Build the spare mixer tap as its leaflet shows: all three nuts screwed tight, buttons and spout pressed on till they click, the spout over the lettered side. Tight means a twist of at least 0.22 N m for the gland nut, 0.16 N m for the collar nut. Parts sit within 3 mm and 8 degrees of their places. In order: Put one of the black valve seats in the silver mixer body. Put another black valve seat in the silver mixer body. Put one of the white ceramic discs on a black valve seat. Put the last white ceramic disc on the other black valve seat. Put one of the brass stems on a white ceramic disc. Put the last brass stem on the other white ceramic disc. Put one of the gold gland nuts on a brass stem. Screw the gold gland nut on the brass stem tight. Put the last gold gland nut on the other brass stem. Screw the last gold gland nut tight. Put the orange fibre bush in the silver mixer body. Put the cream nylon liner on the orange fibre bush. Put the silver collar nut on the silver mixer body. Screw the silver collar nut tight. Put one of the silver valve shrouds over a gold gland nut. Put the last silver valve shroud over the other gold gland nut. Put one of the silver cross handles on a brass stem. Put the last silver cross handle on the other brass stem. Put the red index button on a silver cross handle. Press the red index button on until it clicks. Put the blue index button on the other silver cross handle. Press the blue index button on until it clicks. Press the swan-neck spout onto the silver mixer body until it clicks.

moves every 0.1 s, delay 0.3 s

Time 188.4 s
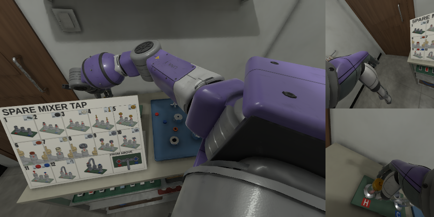C542 R419600371500600500497500600042t514519624i524576625m506575625r490541563e492531337 L394542207500600500586500449096t515512623i521394624m504394625r487393622e425531129 E440543

R500500501499453501500t501505500m500495500
R499498502500469502500t500505500i500495500m500495500
R500500501500488501500t500502500i500499500m500498500
R500500500500509500500t500511498i500496499m500496498r500501498
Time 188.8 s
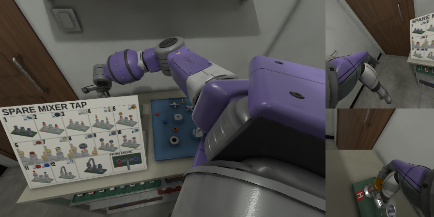C542 R419600370501600500427501568039t515520624i524574625m506575625r490540566e508530343 L394542207500600501586500449096t515512623i521394624m504394625r487393622e425532129 E441543

R500500500500527500500t501518495i499493498m500493497r500500497
R500500500500541500500t502520495i499491498m500491497r500500497
R499500500500552500500t502520495i499490498m500489497r500500497e470495491
R499500501500557500500r500500497
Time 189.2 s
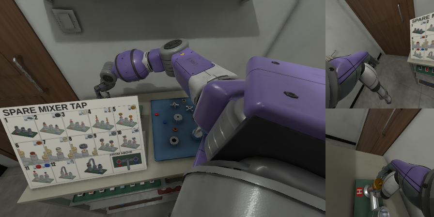C542 R419600371500600500414500551034t515523625i524571625m506572626r490540566e511531344 L394543207500600500586500449096t515512623i521394624m504394625r487393622e425532129 E440543

R499500501501559500500i498490498r500500497
R499500500501555500500t501510498i499496499m500495499r500500499e451505476
R500500500500550499500t500501500i500501500m500501500r500500502
R500499500500534499500t501500500i500502500m500502500
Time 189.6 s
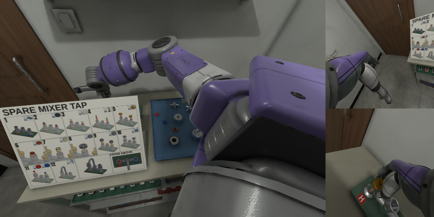C542 R419600371500600499465501594032t514524624i525570625m507571625r490540562e500530341 L394543207500600500586500449096t515512623i521394624m504394625r487393622e425532129 E440543

R500500499500514499500t501500500i500502500m500502500
R500500500500491500500t501499500i500502500m500502500
R501500500500473500500t501498500i500503500m500503500
R501500500500459500500t501495500i500504500m500504500r500500501e537488522
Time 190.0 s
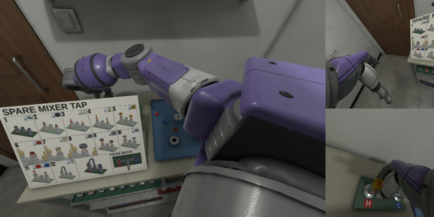C542 R419600371500600500531500595035t514522625i525571625m507572625r490540562e483533331 L394542207500600500586500449096t515512623i521394624m504394625r487393622e425531129 E440543

R501501500500449500500m500502500r500500502
R500500500499443500500i499501500r500500503
R501501500499443500500t500499500
R500499500499445501500t500506500i499495500m500495500e536500511
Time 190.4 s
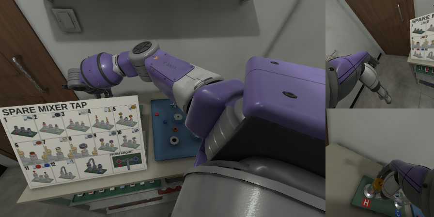C542 R419600371500600500501500600041t515519625i525575625m507576625r490540563e491530336 L394542207500600500586500449096t515512623i521394624m504394625r487393622e425531129 E440543

R500500500499452501500i500495500
R499498501500464502500t500506500i500495500m500495500
R500500501500481502500t500505500i500495500m500499500
R500499501500493501500t500502500i500499500m500499500
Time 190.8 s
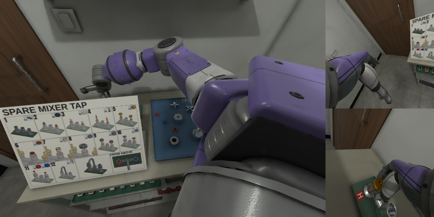C542 R419601371501600500430501571042t515518625i524575625m507575625r490540566e508530343 L394543207500600500586500449096t515512623i521394624m504394625r487393622e425532129 E441543

Rt499510497i500497499m499495498r500500499
Rt500518495i499493498m499492497r500500497
R500500501500501500500t500521494i499491498m500491497
R500500501500504500500i499491498r500500497
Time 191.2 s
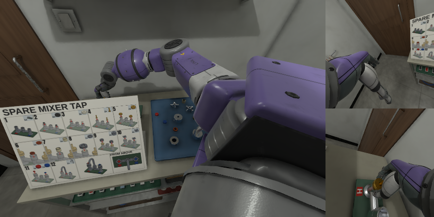C542 R419600371500600500410500544035t516521625i524571626m507572626r490540566e511531344 L394543207500600500586500449096t515512623i521394624m504394625r487393622e425532129 E440543

R500500500499511500500m500491498r500500497
R500500500499523500500
R500500500500536499500m499490497r500500497e485493496
R500500500501547499500
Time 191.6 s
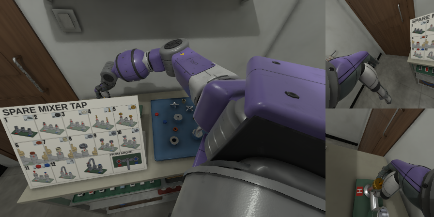C542 R419600371500600500411500546032t516523624i524571625m507571625r490540563e511531344 L394543207500600500586500449096t515512623i521394624m504394625r487393622e425532129 E440543

R500500501501553500500r500501497e464495488
R500500501500555500500
R500500501500554500500t500512498i499494499m500494499r500500499
R500500500500548500500t500502500i500499500m500499500r500499501
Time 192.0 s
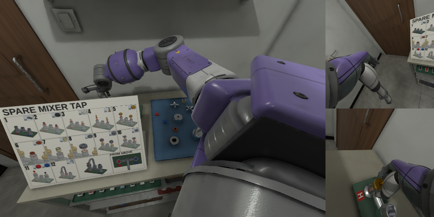C542 R419600371501600500441501581032t515524624i524571625m506571625r490540559e505529343 L394543207500600500586500449096t515512623i521394624m504394625r487393622e425532129 E440543

R500500500500535499500t500500499i500501500m500501500r500499502
R501500499500516499500t501500500i500502500m500502500
R500500499501496500500t501499500i500503500m500502500
R500500500501477500500t500498500i500503500m500503500e519490512
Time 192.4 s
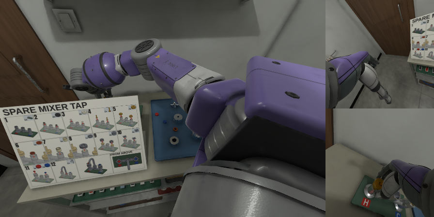C542 R419600371499600499511501599034t515522625i524570625m506571625r490540558e489531335 L394543207500600500586500449096t515512623i521394624m504394625r487393622e425532129 E440543

R500500501500463500500t500497500i500504500m500504500
R501500500499453500500t500497500m500502500r500500501
R501500500499446500500m500501500r500500502
R501499500499444500500r500500504e542500516
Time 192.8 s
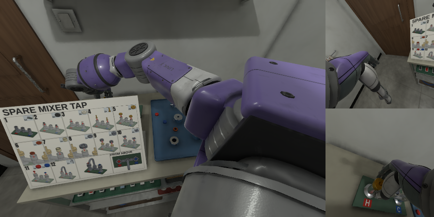C542 R419600371500600500512500599039t515520624i524574625m506574625r490540559e488531335 L394543207500600500586500449096t515512623i521394624m504394625r487393622e425532129 E440543

R501500500499446501500t500505500i499495500m500495500r500500506
R500500500500452501500e522504507
R499499501500465502500t500505500i500495500m500495500
R499498501500483502500t500504500i500501500m500499500
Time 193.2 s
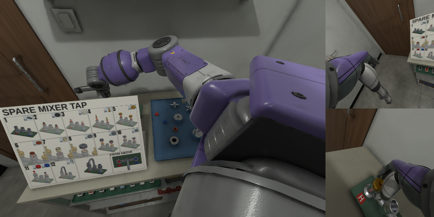C542 R419600371501600499444501583044t515518624i524576625m506577625r490540561e504529342 L394542207500600500586500449096t515512623i521394624m504394625r487393622e425531129 E440543

R500499500500503501500t500505499i500498500m500498499
R500500499500522500500t501513497i499494499m500494498r500500497
R499500499500537500500t501519495i499490498m500490497e485493496
R499500500500548500500r500500497
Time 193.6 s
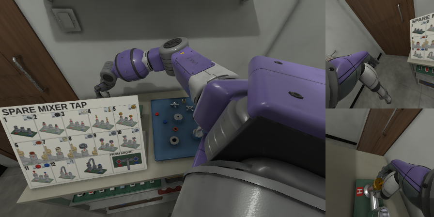C542 R419600371500600500412500547036t515522625i524573625m506572626r490540566e511530344 L394542207500600500586500449096t515512623i521394624m504394625r487393622e425531129 E441543

R499499500500553500500t503519495i499489498m499489497r500500497e464496488
R499499500500555500500m499490497
R498499500501554500500t502512498i499494499m500494499r500500499
R499499500501549499500t500503500i500499500m501500500r500500501e454507476
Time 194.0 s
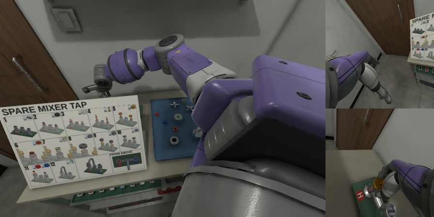C542 R419600371500600499441501581032t514524624i524571625m507571625r490540563e506529343 L394542207500600500586500449096t515512623i521394624m504394625r487393622e425531129 E440543

R499499499501537499500t500500499i500502500m501502500r500500502
R499500499500517499500t500500499i500503500m500502500
R500500500500497500500t501499500i500503500m500502500
R501500500500478500500t501498500i500503499m500502499
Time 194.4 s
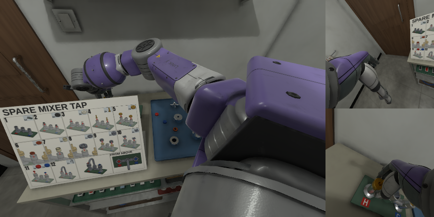C542 R419600371500600499510501600034t514522625i524571625m506570625r490540561e489531335 L394543207500600500586500449096t515512623i521394624m504394625r487393622e425532129 E440543

R501500500500464500500t501497500i500503499m500504499
R501500500500453500500t500497500i500502500m500503500e540493521
R500500500500446500500t501498500r500500502
R501500500499445500500e540498515
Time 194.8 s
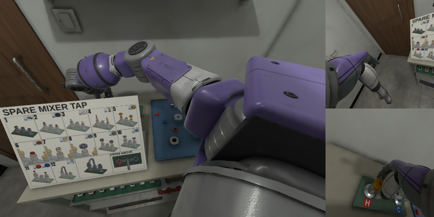C542 R419600371500600500512500599039t514520624i524574625m507574625r490540563e488531335 L394543207500600500586500449096t515512623i521394624m504394625r487393622e425532129 E440543

R501500500499446501500t501505500i500496500m500496500r500500503
R501500500499452501500i500495500m500495500
R500500501500465501500m500495500
Rt500503500i500501500m499500500
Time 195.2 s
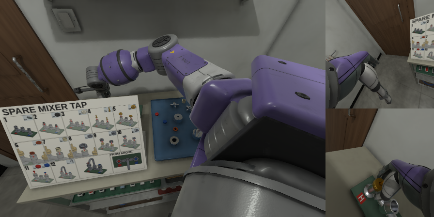C542 R419600371501600500444501583044t515518624i524576625m507577625r490540564e504529342 L394542207500600501586500449096t515512623i521394624m504394625r487393622e425531129 E441543

R499500500500503501500t500499500i499500500m500499500e498497500
R500500500500520500500t500506499i499497500m500497499r500500499e494492498
R500500500500532500500t501513497i499492499m500493498r500500497
R499499500500541500500t502519495i499490498m499490497
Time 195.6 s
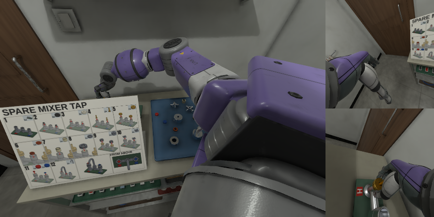C542 R419600371501600500411500546036t515522624i524573625m506573625r490540566e511531344 L394543207500600500586500449096t515512623i521394624m504394625r487393622e425532129 E440543

R499500500500547500500r500500497e472498491
R499499500500550500500t503519496i499490498m500490498r500500497
R499499500501550500500r500500497e459501483
R499499500501549500500m500491497r500500497
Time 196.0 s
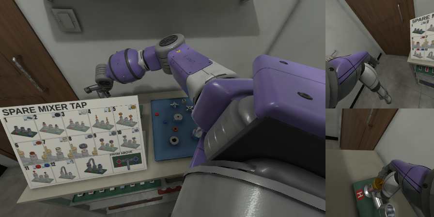C542 R419600371500600499442501581032t514524624i523572625m506571625r490540563e503528342 L394542207500600500586500449096t515512623i521394624m504394625r487393622e425532129 E440543

R499500500501547500500t503520495r500501497
R499500500500542499500
R499500500500534499500
R500500499500519500500t505520495r500501498
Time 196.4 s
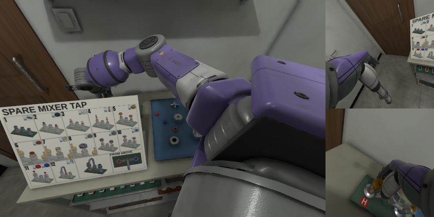C542 R419600371500600500499500600032t514523624i524570625m506570625r490540560e492529337 L394542207500600500586500449096t515512623i521394624m504394625r487393622e425532129 E440543

R500499499
hold
Rt507520495r500501499
hold
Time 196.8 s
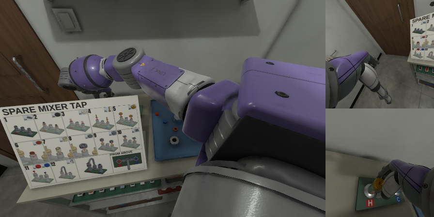C542 R419600371500600500543501590032t512523624i524570625m506571625r490541558e479534329 L394542207500600500586500449096t515512623i521394624m504394625r487393622e425532129 E440543

hold
hold
R499499500
hold
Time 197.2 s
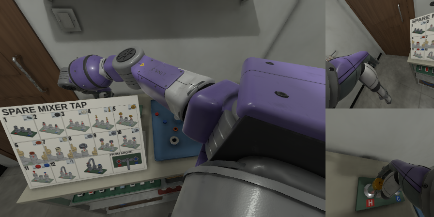C542 R419600371500600500544501590032t513524624i524571625m506571625r490543556e479534328 L394542207500600500586500449096t515512623i521394624m504394625r487393622e425531129 E440543

hold
R500499500500498500500t505512498i499494499m500494499
R500499500500494500500t501502500i500499500m500499500e504494504
R499499500500485500500t500499500i500501500m500501500
R499499500500474500500t499499500i500501500m500502500
R500500500500464500500t500498500i500502500
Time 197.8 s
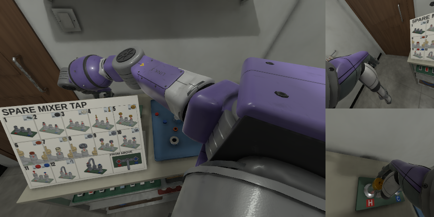C542 R419600371500600500543501590032t513523624i524571625m506571625r490543556e479534329 L394542207500600500586500449096t515512623i521394624m504394625r487393622e425531129 E440543

R501500500500459500500t500498500i500502500m500502500e539490522
R501501500500456500500t500495500i500504500m500504500r500499503
R501500500500456500500t502504500i500496500m500496500r500497510e537494516
R501500500499460500500t502506500i500494500
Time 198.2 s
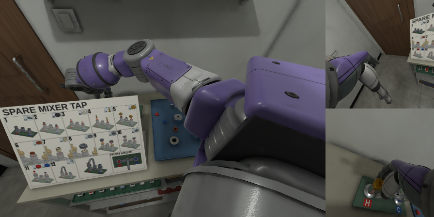C542 R419600371500600500511500599037t513521624i524573626m506573626r490543556e488530335 L394543207500600500586500449096t515512623i521394624m504394625r487393622e425532129 E440543

R501500501499468501500i500494500m500494500
R501501501499482501500t500501499i500498499m500498499
R501501501500499500500t499509498i499495499m500496498
R500501500500516500500t499517496i499491498m500493497r500500497
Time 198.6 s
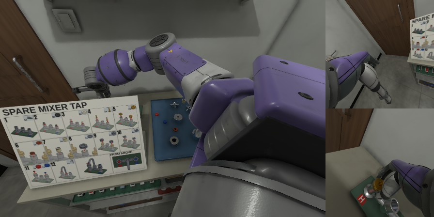C542 R419600371501600500452500588035t515522625i524571626m506572626r490540564e502528341 L394543207500600501586500449096t515512623i521394624m504394625r487393622e425532129 E440543

R500500500500529500500t500522495i498489498m500490497e479499493
R500500501500540500500r500500497
R500500501500547500500t504520495m499489497r500500497e461503483
R501500501500544499500
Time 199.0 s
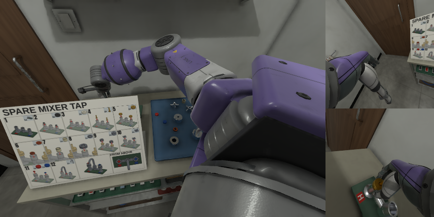C542 R419600371500600500446500584033t515522624i524570626m506571625r490540565e504529342 L394543207500600500586500449096t515512623i521394624m504394625r487393622e425532129 E440543

R502500500500537499500t507521495r500501497
R502500499500522499500
R501500499501509500500r500501497
hold
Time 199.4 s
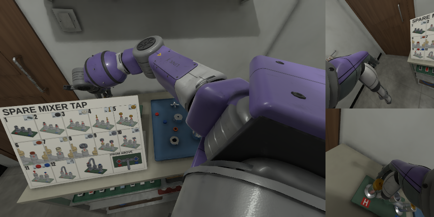C542 R419600371500600499503501600032t511523624i524568626m507571626r490540561e490530336 L394542207500600500586500449096t515512623i521394624m504394625r487393622e425532129 E440543

Rt509520495i498490497r500501498
Rt507515497i498492498m500493498
R500500500499498499500t502505499i499497499m500497499r500500501
R500500500499496500500t500499500i500501500m500501500
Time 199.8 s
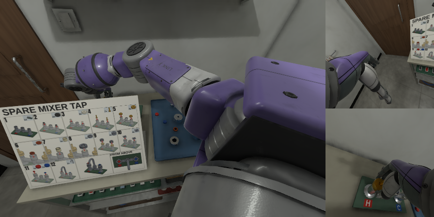C542 R419600371500600500522500597031t511524624i525569626m506570626r490541557e486531333 L394542207500600500586500449096t515512623i521394624m504394625r487393622e425532129 E441543

R500500500500497500500t500499500i500501500m500501500
R500500500500497500500t500498500i499502500m500502500
R500500500500488500500t500498500i499502500m500502500e509494506
R500500500500478500500t501495500i499506500m500505500r500499501
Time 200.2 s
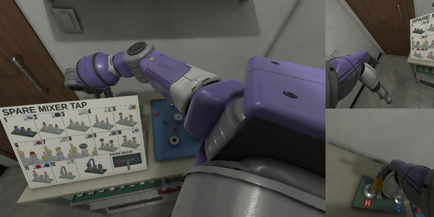C542 R419600371500600500519500598034t510522624i525571626m506572626r490541558e486531333 L394542207500600500586500449096t515512623i521394624m504394625r487393622e425532129 E441543

R501500500500472500500t503496500r500499504
R500500500500472500500t504505500i499495499m500496499r500499508
R500499500500482501500t503506500i499494499
Ri500495500
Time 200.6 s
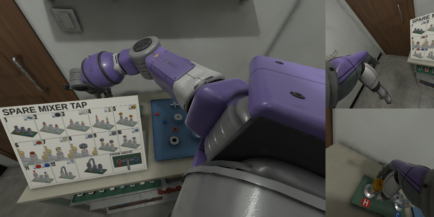C542 R419600371500600500499500600042t511518624i524576626m506576626r490541558e490529336 L394542207500600500586500449096t515512623i521394624m504394625r487393622e425532129 E441543

R499500500500499500500t501499500i500501500m500496500
Rt501501500m501500500
R500500499t502516497i499494499m500494498r500500499
Rt503530491i499486497m500488496r500500497
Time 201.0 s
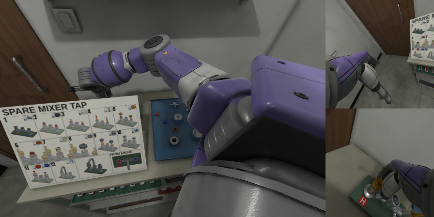C542 R419600371500600500478500597036t514520624i524572625m506571625r490540566e497529339 L394542207500600500586500449096t515512623i521394624m504394625r487393622e425532129 E441543

R500500500t504537486i498482495m499482493
R500500500500502500500i498482495r500500497
R499500501500514500500t505536486i498481495m499481493r500500497e487498493
R499500501500526500500
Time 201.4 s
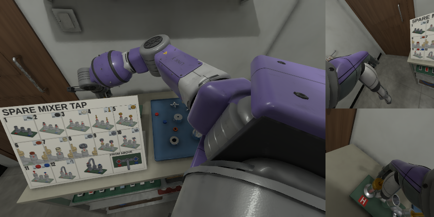C542 R419600371500600500478500597032t514524624i524571625m506571625r490540563e497529339 L394542207500600500586500449096t515512623i521394624m504394625r487393622e425532129 E440543

R500500500500531500500r500500497
R500500500500529500500t508528491i497487497m499485495
Rt504510498i499497499m499494498r500500501
Rt501499500i500502500m500499499
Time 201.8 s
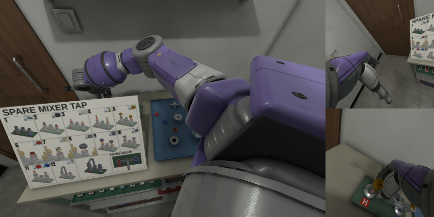C542 R419600371500600500501500600031t509524624i525569625m506571625r490540561e492529337 L394543207500600500586500449096t515512623i521394624m504394625r487393622e425532129 E440543

R503500500500500500500t502498500i500503500m500499499
R502500500500497500500t501498500i499502500m500501500
R500500500500488500500t500498500i499502500m500502500
R500500500500478500500t500494500i500505500m500505500r500500501
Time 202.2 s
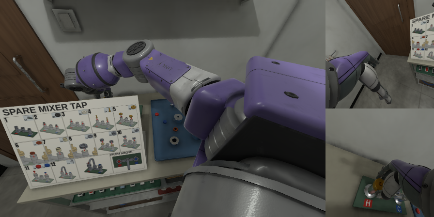C542 R418600371500600500520500598034t510523624i525570625m506572625r490540561e485531333 L394543207500600500586500449096t515512623i521394624m504394625r487393622e425532129 E440543

R501500500500472500500t502494500i500506500m500505500r500500503e523492513
R501500500500472500500t504504500i499497500m500497500r500500505
R500499500500483500500i499495500
R500501500499493500500t502505500i499495500m500495500
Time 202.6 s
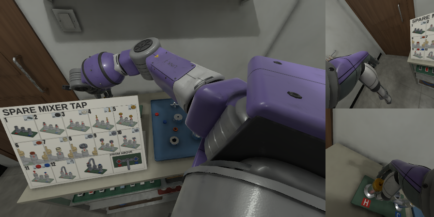C542 R419600371500600500498500600043t511518624i525575625m506576625r490540562e490530336 L394543207500600500586500449096t515512623i521394624m504394625r487393622e425532129 E441543

R499500500t501500500i500495500m500495500
Rt501499500i500499500m500495500
Rt501505499i500497499m500498499
Rt502521496i499491498m500492497r500500498
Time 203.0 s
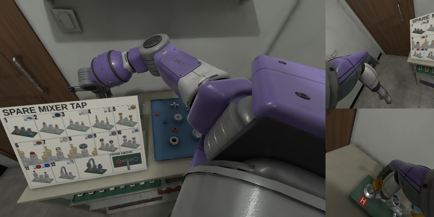C542 R419600371500600500477500597036t514521624i524572625m506572625r490540566e496528339 L394543207500600500586500449096t515512623i521394624m504394625r487393622e425532129 E440543

Rt504534489i498484495m499486494r500500497
R500500499500503500500t505536487i498482495m499483494r500500497
R499500500500514500500t505536486i498480494m499481493r500500497
R499500500500526500500r500500497
R500500500500531500500r500500497
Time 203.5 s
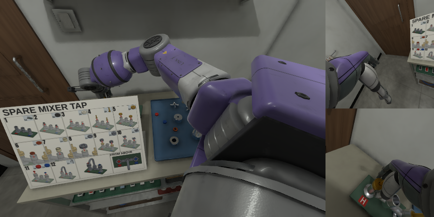C542 R419601371500600500477500597032t514523624i524570625m506570625r490540564e497528339 L394543207500600500586500449096t515512623i521394624m504394625r487393622e425532129 E440543

R500500500500529500500t510536486r500501497
R500499500500518499500
R500499500t516535486i495482494r500501497
hold
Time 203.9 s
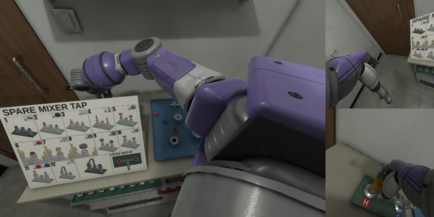C542 R419601371500600499506501600030t507524623i526568625m505571625r490540560e489530336 L394543207500600500586500449096t515512623i521394624m504394625r487393622e425532129 E440543

R501500500501501500500
Rm501480492r500501499
R501500500500501500500
Rt510528491i497486496m500485494
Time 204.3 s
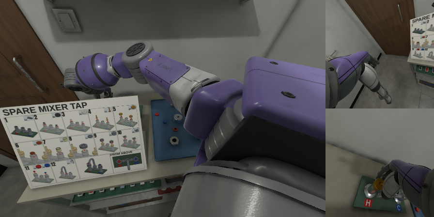C542 R419601371500600499522501598030t510525624i526568625m505570625r490542557e485532333 L394543207500600500586500449096t515512623i521394624m504394625r487393622e425532129 E441543

R501500500500499500500t503510498i499495499m499495498
R500500500500497500500t499500500i500501500m499500500r500499501
Rt499499500m499501500
R501500500500497500500t500499500i499502500m500502500
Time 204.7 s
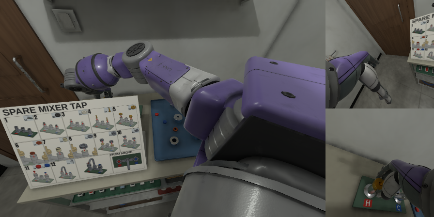C542 R419601371500600500522500598030t511524624i526568625m506570625r490542556e485532333 L394543207500600500586500449096t515512623i521394624m504394625r487393622e425532129 E440543

R501500500500489500500t501499500i500502500m500502500e510492506
R501500500500478500500t501494500i500505500m500505500r500500501
R500499500500472500500t503492500i499507500m500505500r500499505
R500499500500472500500t504503500i498497500m501496499r500499509
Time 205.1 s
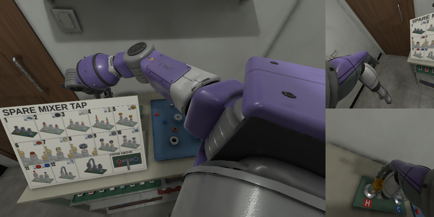C542 R419601371500600500518500598035t510522624i526571625m505572626r490542557e486531334 L394543207500600500586500449096t515512623i521394624m504394625r487393622e425532129 E440543

R500500500500482500500i498495500
Rm501495500r500500504
Rt501504500i500498500m500496500
R499500500499500501500t501505499i500497499m500498499
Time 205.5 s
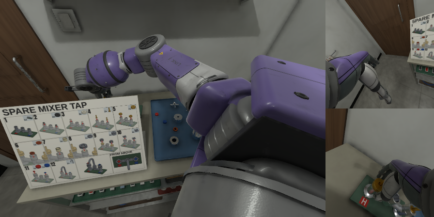C542 R419600371501600500483500599044t513517624i525576625m505576625r490540562e495528338 L394542207500600500586500449096t515512623i521394624m504394625r487393622e425532129 E440543

Rt502520496i499490498m500491497r500500498
R500500500500500500500t504533489i498483495m500485494r500500497
Rt504536487i498482495m500484494r500500497
R499500500500502500500t505537486i497480495m499482494r500500497
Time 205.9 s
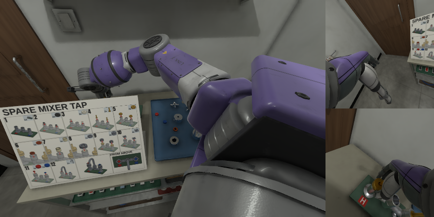C542 R419600371500600500478500597034t515522624i524571625m506571625r490540566e497528339 L394542207500600500586500449096t515512623i521394624m504394625r487393622e425532129 E441543

R499500500500514500500m499482493r500500497
R499500500500526500500i497481494r500500497
R500500500500531500500r500501497e471503485
R501500499500529500500
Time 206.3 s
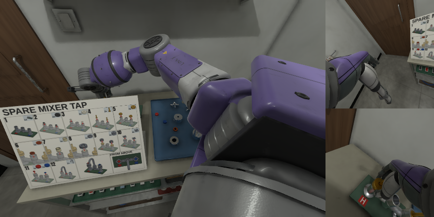C542 R419600371500600500478500598031t514524624i524570625m506570625r490540562e496528339 L394542207500600500586500449096t515512623i521394624m504394625r487393622e425532129 E441543

R501500499500519499500t514537486m499481493r500501497
hold
Rt516537486i497484495m498479492r500501498
R503500499500501500500
